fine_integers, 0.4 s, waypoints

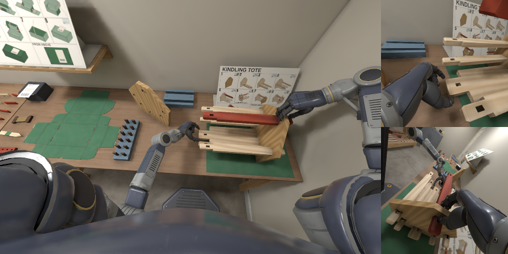R 441 -361 1128, 1 16 -99, 4 99 16, 12, tips 16 34 124, 26 61 126, 7 61 125, -10 42 56, -22 42 51. L 449 -14 924, 0 -72 -70, -100 0 1, 39, tips 15 -10 124, 15 -83 126, 6 -44 74, -10 -42 64, -22 -39 59. Base. Head 4 60. Camera 97 5 1604, 50 3 -87, 6 -100 0
44147,-36106,112838,561,31269,2575,1168,1571,3412,12385,2595,6054,12552,713,6106,12535,-982,4239,5583,-2174,4154,5116,44899,-1359,92379,17558,-17432,7302,3867,1480,-976,12444,1497,-8315,12563,635,-4372,7428,-986,-4168,6442,-2156,-3888,5855,0,0,0,612,10481

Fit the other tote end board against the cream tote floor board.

44061,-36391,111885,586,31359,2394,48,1919,6345,11091,2092,4325,11849,540,4536,11727,-992,4260,5550,-2120,4114,5158,42653,621,93623,17418,-17544,7206,3878,1480,-990,12446,1492,-8309,12565,636,-4380,7449,-988,-4084,6517,-2152,-3886,5985,1,6,0,584,10469
